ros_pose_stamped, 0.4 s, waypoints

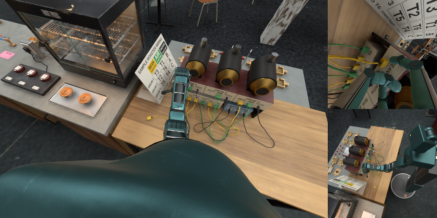R 647 101 167, 67 3 -74, 74 -1 67, 42, tips 0 30 106, 25 15 152, -26 15 153. Base. Head 19 60. Camera 93 22 852, 47 16 -87, 33 -94 0
pose: {position: {x: 0.6465, y: 0.1008, z: 0.1666}, orientation: {x: 0.658, y: 0.661, z: 0.267, w: 0.243}}
gripper: {position: 0.0423}
thumb: {thumb_x: 0.0000, thumb_y: 0.0296, thumb_z: 0.1064}
index: {index_x: 0.0253, index_y: 0.0146, index_z: 0.1521}
middle: {middle_x: -0.0256, middle_y: 0.0148, middle_z: 0.1525}
base: {forward: 0.0000, left: 0.0000, turn_left: 0.000}
head: {pan: 0.334, tilt: 1.052}

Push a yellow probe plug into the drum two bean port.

pose: {position: {x: 0.6125, y: 0.1353, z: 0.1751}, orientation: {x: 0.540, y: 0.759, z: 0.300, w: 0.204}}
thumb: {thumb_x: 0.0000, thumb_y: 0.0297, thumb_z: 0.1055}
index: {index_x: 0.0259, index_y: 0.0154, index_z: 0.1509}
middle: {middle_x: -0.0257, middle_y: 0.0150, middle_z: 0.1519}
base: {forward: 0.0004, left: 0.0000, turn_left: 0.001}
